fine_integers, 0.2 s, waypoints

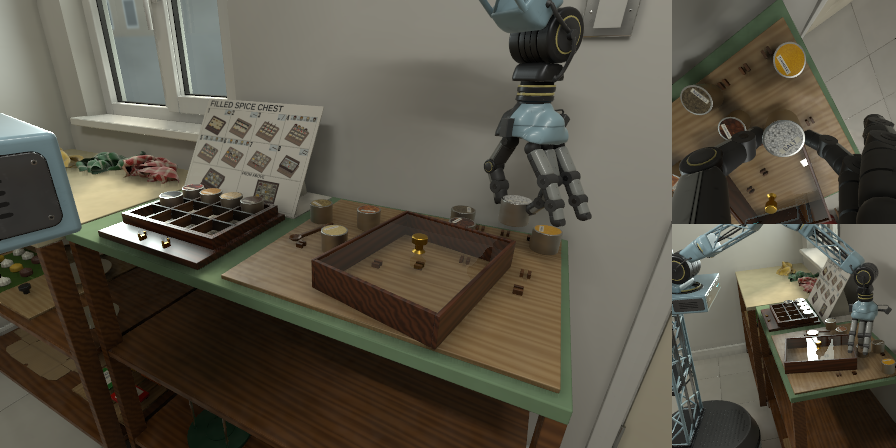R 841 -267 137, -2 -3 -100, -40 -92 4, 48, tips 0 -37 175, 30 109 170, 0 34 178, -30 106 171. Base. Camera 94 -457 381, 69 60 -40, 66 -76 0
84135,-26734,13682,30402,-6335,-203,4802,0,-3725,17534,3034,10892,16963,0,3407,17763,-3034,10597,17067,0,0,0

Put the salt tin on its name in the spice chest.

82483,-23162,18139,30391,-6393,-313,3303,0,-486,16403,3034,10633,17110,0,-1358,15606,-3034,9842,17522,-1,1,0
